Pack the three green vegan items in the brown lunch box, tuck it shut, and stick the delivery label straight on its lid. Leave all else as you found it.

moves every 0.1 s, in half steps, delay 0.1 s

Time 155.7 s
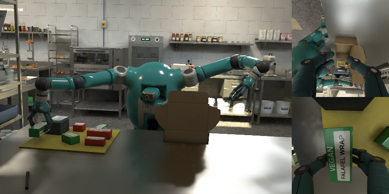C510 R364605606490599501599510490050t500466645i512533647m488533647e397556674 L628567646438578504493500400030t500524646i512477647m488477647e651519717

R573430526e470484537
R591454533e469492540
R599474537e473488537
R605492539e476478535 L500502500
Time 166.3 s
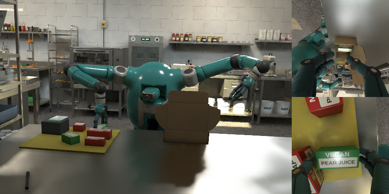C510 R435619655500600500529500596103t500433646i512553647m488553646e381539702 L628567646438578504493500400030t500524646i512477647m488477647e651519717

Ri500495500m500495500
Ri500495500m500495500
Rt500504500i500499500m500499500
R499496498t500512501i500498500m500498500
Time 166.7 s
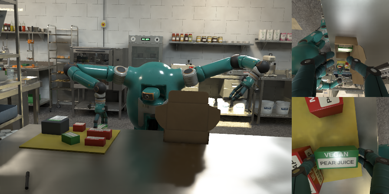C510 R435619655500600500529500596099t500432645i512548646m488548646e381539702 L628567646438578504493500400030t500524646i512477647m488477647e651519717

R499474498t500516501i500495500m500495500
R502446499t500515501i500491500m500491500
R510418500t500511501i500488500m500488500
R524402502500498500500
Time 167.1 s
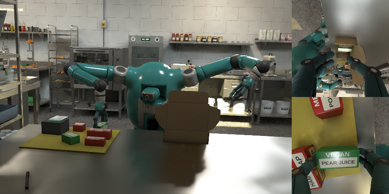C510 R435613655500600500529500596094t500439645i512550646m488550646e381537703 L628567646438578504493500400030t500524646i512477647m488477647e651519717

R548408505
R571426505500496500500t500511502i500490500m500490500
R592452504
R604474506501496502500e553506399
